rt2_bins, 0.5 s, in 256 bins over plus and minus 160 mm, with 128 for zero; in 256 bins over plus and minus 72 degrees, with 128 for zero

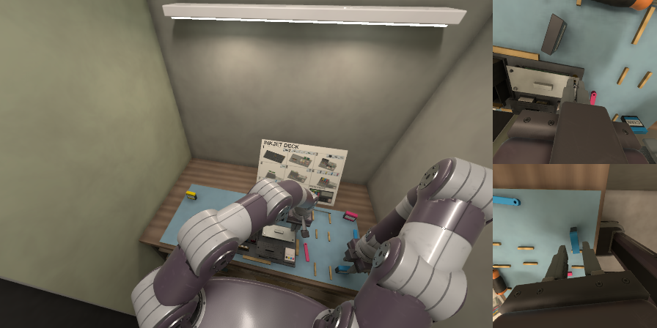R 305 -325 98, 0 0 -100, -99 -16 0, 30. L 430 -128 68, -1 1 -100, -4 -100 -1, 8. Base. Camera 23 12 838, 70 13 -70, 18 -98 0

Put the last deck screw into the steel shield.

0 128 128 128 128 128 128 175 128 128 120 128 128 128 238 128 128 128
